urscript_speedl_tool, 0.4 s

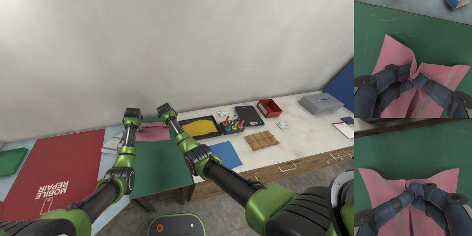R -78 778 591, 0 100 -4, 15 -4 -99, 0, tips 0 -8 142, 12 3 144, -12 4 145. L -264 778 562, 1 100 -3, -31 3 95, 0, tips 0 8 142, 12 -8 144, -12 -5 145. Base. Camera 1681, 0 76 65, 100 0 0

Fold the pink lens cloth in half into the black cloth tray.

speedl(in_tool([0.044, 0.001, -0.192, 0.06, -0.01, 0.09]), a=5) # right
rq_move(255) # right
set_thumb([0.000, 0.000, 0.000]) # right
set_index([0.000, 0.000, 0.000]) # right
set_middle([0.000, 0.000, 0.000]) # right
speedl(in_tool([-0.047, -0.009, -0.192, -0.07, 0.00, 0.02]), a=5) # left
rq_move(255) # left
set_thumb([0.000, 0.000, 0.000]) # left
set_index([0.000, 0.000, 0.000]) # left
set_middle([0.000, 0.000, 0.000]) # left
set_base([0.000, 0.000, 0.000])
